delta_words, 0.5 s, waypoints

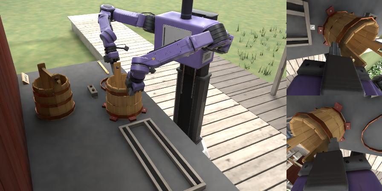R -142 633 1244, 20 89 -40, -39 45 80, 0. L -46 633 1051, -19 89 41, -40 -45 80, 0. Base. Camera 1595, 1 52 85, 100 -1 0

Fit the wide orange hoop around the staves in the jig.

R right 3 down 18 near 5 tipnear 1 L left 3 down 19 away 6 tipaway 1
